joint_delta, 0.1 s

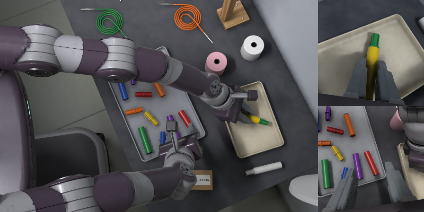R joints -7 25 84 32 62 40 34, 500 -6 161, 17 60 -79, 94 13 30, 46. L joints -10 102 -8 44 72 11 96, 700 36 36, 57 -28 -77, -45 -90 0, 18. Torso joints 822. Base. Camera 413 -212 1370, 3 23 -97, 99 -15 0

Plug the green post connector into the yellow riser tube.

L500507495496488501512482
